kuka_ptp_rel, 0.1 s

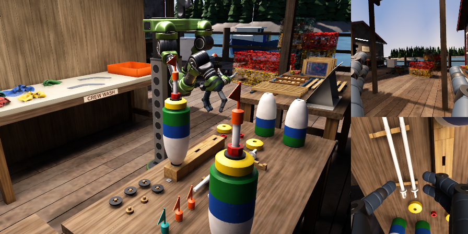R joints 35 52 79 23 -90 158, 669 -566 339, 10 2 -99, -99 6 -10, 42, tips 0 -31 145, 12 29 146, -12 29 146. L joints 0 -42 135 -102 -74 160, 178 440 312, -39 84 38, 88 46 -12, 126, tips 0 75 145, 12 -74 147, -12 -74 147. Torso joints 518. Base. Camera 1281 -1600 726, -60 73 -34, 77 63 -1

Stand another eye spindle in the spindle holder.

R: PTP_REL {A1 -0.87, A2 -3.07, A3 0.54, A4 0.34, A5 3.45, A6 -1.06}
